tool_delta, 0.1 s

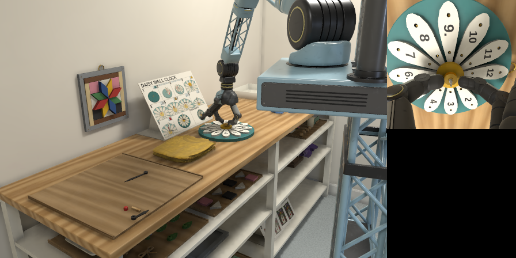R 145 533 1664, -3 100 3, -77 -4 63, 24, tips 0 -25 158, 30 125 157, 0 22 160, -30 123 159. Base. Camera 583, -1 32 95, 100 3 0

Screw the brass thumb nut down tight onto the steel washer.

R500500500500503444501t500500500i500499500m500500500r500502498 B500500500
